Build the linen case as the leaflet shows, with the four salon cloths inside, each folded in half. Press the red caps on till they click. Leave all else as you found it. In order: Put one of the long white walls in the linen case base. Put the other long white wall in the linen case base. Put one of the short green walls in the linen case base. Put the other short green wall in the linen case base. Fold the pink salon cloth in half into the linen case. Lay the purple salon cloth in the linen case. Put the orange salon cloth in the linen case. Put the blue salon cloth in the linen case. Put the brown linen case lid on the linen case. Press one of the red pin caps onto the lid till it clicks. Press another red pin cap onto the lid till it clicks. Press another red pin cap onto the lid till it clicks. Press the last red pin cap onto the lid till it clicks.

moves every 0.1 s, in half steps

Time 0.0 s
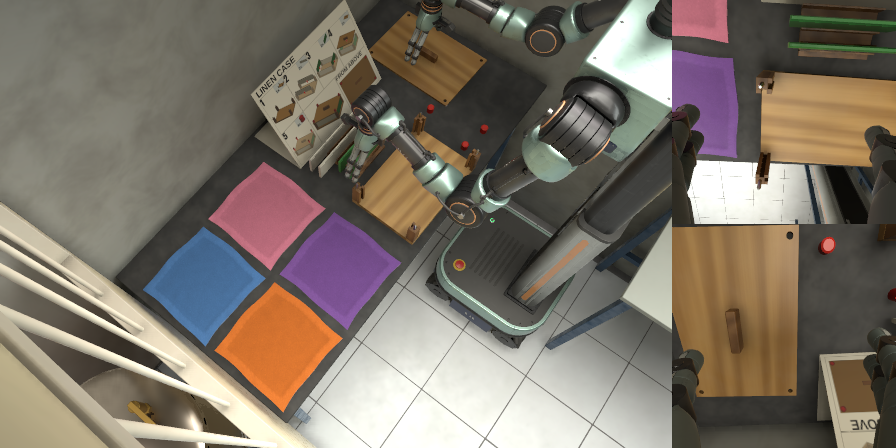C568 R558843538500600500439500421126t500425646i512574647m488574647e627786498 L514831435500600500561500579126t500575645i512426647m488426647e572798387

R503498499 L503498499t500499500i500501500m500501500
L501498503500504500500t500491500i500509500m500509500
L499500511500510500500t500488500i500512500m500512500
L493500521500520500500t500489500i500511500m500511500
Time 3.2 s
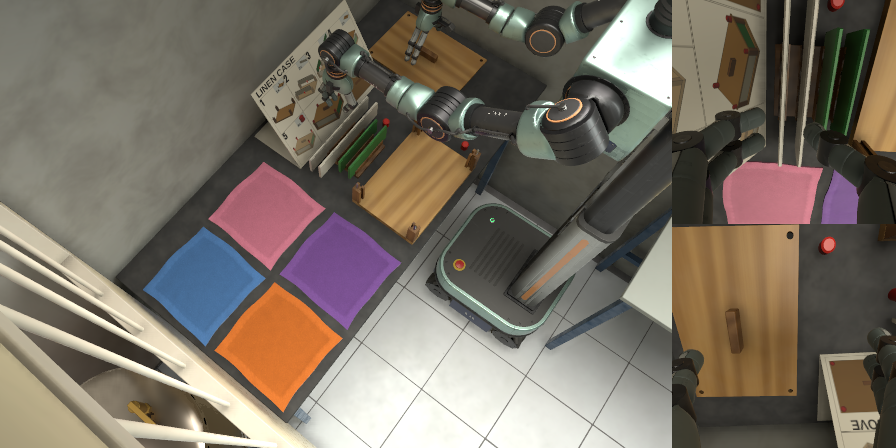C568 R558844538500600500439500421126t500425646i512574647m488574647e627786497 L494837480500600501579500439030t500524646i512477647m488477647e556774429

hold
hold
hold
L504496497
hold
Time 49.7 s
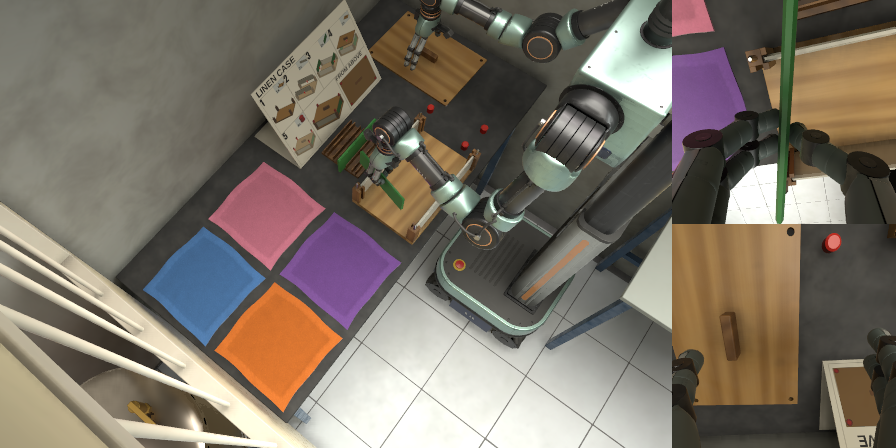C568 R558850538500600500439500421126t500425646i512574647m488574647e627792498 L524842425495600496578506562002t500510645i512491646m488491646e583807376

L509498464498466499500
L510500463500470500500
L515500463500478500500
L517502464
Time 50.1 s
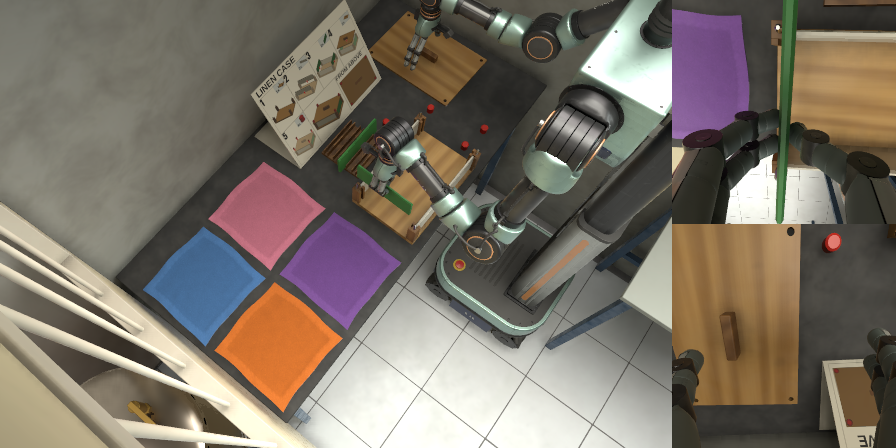C568 R558850538500600500439500421126t500425646i512574647m488574647e627792498 L526842418496600495564506577002t500510645i512491646m488491646e582805366

L517508468
L512516481
L506522492t500477487m500520490
L503520499
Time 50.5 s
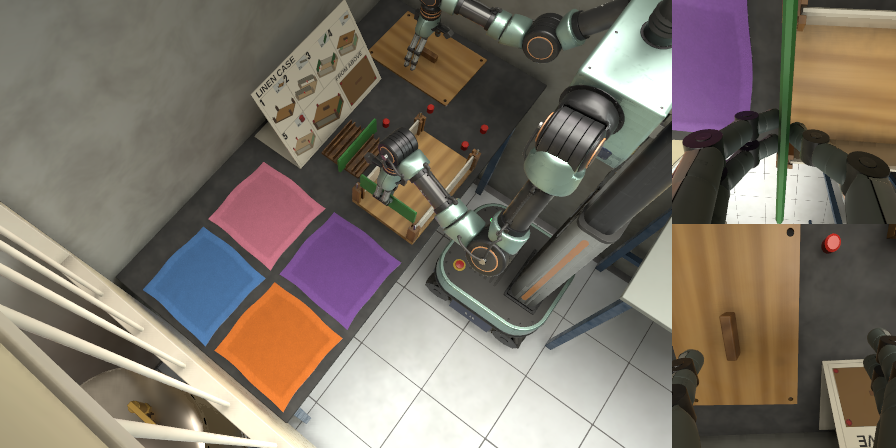C568 R558850538500600500439500421126t500425646i512574647m488574647e627792498 L528845413497600495563506578002t500510645i512491646m488491646e584803360

L502512501
L502506501
hold
hold
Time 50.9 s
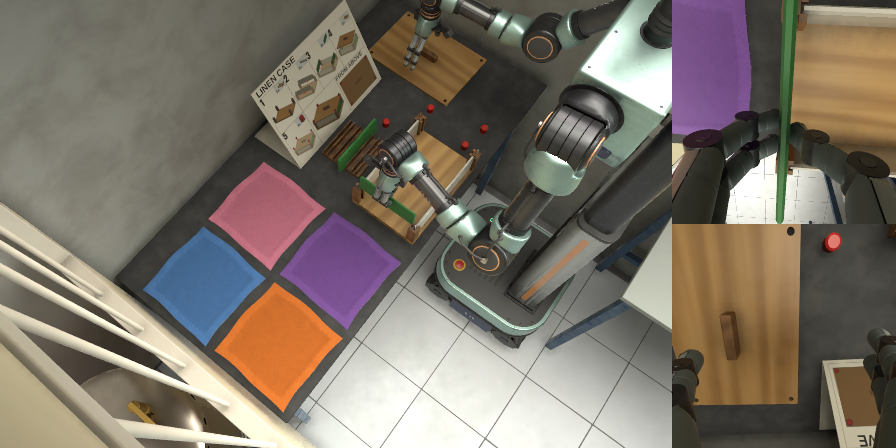C568 R558850538500600500439500421126t500425646i512574647m488574647e627792498 L527848413497600495563506578002t500510645i512491646m488491646e584804360

hold
hold
hold
L504496502
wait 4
L503500499
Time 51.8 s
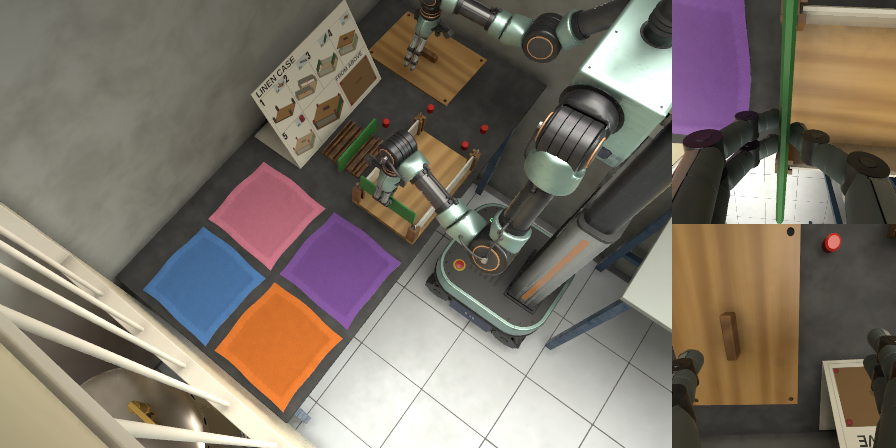C568 R558850538500600500439500421126t500425646i512574647m488574647e627792498 L528847414497600495563506578002t500510645i512491646m488491646e584804361

L502504501499500502500
L502508501
L502508501
L503508499
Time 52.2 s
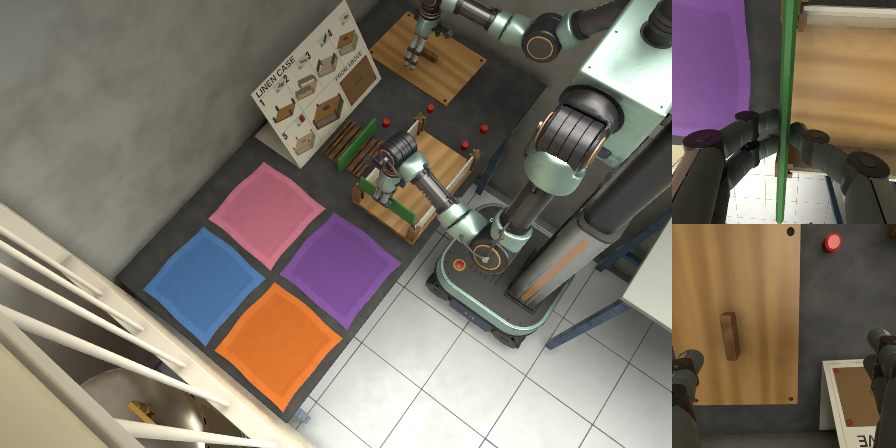C568 R558850538500600500439500421126t500425646i512574647m488574647e627792498 L527849414496600495563507578002t500510645i512491646m488491646e585804361

L503508499
R503498499 L503508499
L503510499
L504510500
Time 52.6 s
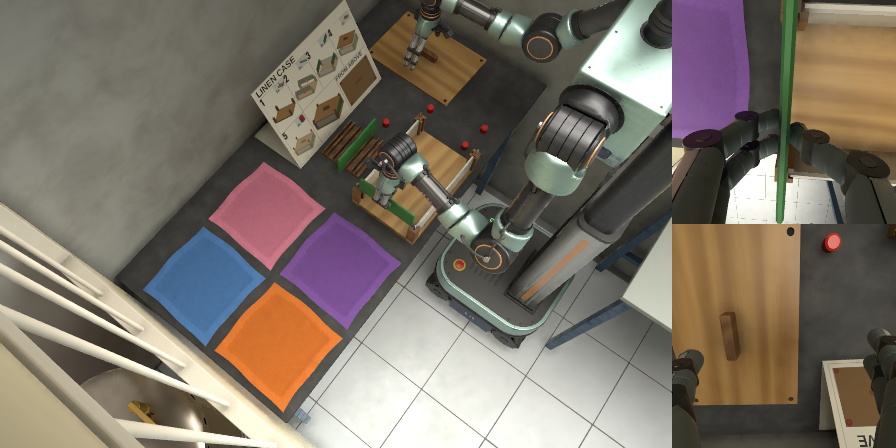C568 R558850538500600500439500421126t500425646i512574647m488574647e627792498 L527852413496600494563507578002t500510645i512491646m488491646e586805362

L504510500
L502508501
L502506501
L502504501
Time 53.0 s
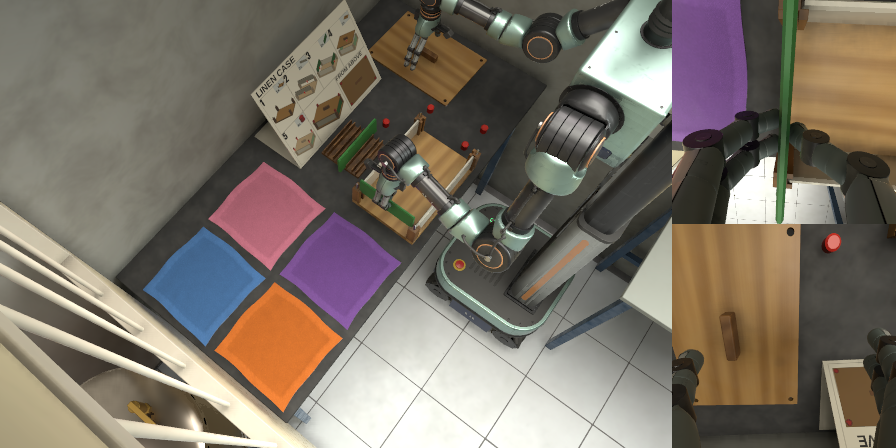C568 R558850538500600500439500421126t500425646i512574647m488574647e627792498 L527854414496600495563507578002t500510645i512491646m488491646e587805363

hold
hold
hold
L503502499
L503506499
